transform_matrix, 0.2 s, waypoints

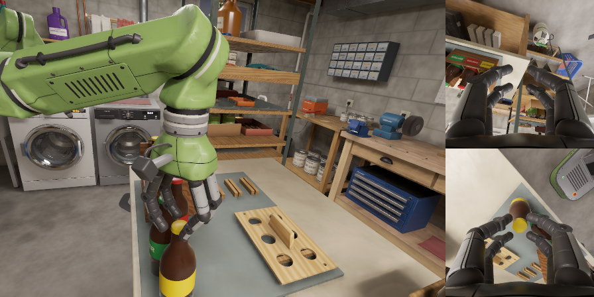R 575 -374 192, 0 0 -100, -71 70 0, 22, tips 18 -19 146, 18 19 147, -18 19 147, -18 -20 146. L 341 188 240, 44 0 -90, -21 97 -10, 23, tips 19 20 146, 18 -20 147, -18 -20 146, -18 20 146. Base. Camera 505 -670 431, 38 86 -34, 93 -36 11
right matrix: -0.703 -0.711 -0.003 0.575 -0.711 0.703 0.001 -0.374 0.001 0.003 -1.000 0.192; gripper: 0.022; thumb: 0.018 -0.019 0.146; index: 0.018 0.019 0.147; middle: -0.018 0.019 0.147; ring: -0.018 -0.020 0.146
left matrix: -0.873 -0.213 0.439 0.341 -0.236 0.972 0.002 0.188 -0.427 -0.102 -0.899 0.240; gripper: 0.023; thumb: 0.019 0.020 0.146; index: 0.018 -0.020 0.147; middle: -0.018 -0.020 0.146; ring: -0.018 0.020 0.146
base: 0.000 0.000 0.000

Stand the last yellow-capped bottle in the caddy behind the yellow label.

right matrix: -0.703 -0.711 -0.001 0.576 -0.711 0.703 0.001 -0.375 0.000 0.001 -1.000 0.181; gripper: 0.013; thumb: 0.018 -0.014 0.146; index: 0.018 0.014 0.147; middle: -0.018 0.014 0.147; ring: -0.018 -0.017 0.146
left matrix: -0.872 -0.213 0.440 0.341 -0.237 0.972 0.001 0.188 -0.427 -0.103 -0.898 0.240; index: 0.018 -0.019 0.147
